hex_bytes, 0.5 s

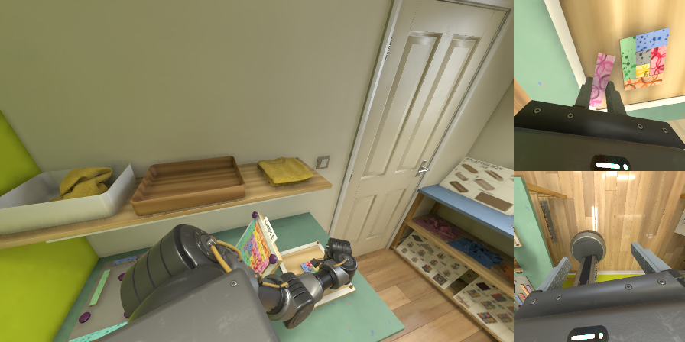R 491 397 -137, 0 100 0, 49 0 -87, 110. L 314 783 441, -1 100 -1, 15 1 99, 25. Base. Head 61 28. Camera 850, 0 47 88, 100 0 0

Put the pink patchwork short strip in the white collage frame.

800800800800800800000A44C748137FD7EB30BD65800800800800800
